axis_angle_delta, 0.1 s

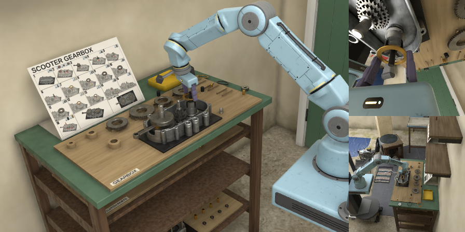R 659 41 126, -4 -12 -99, 93 -35 1, 59. Camera -304 1112 847, 60 -62 -50, -75 -66 -8

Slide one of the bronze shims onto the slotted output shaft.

position: 0.0 0.0 -0.6; rotation: 0.66 -0.03 0.75 0.1; gripper: 5.1
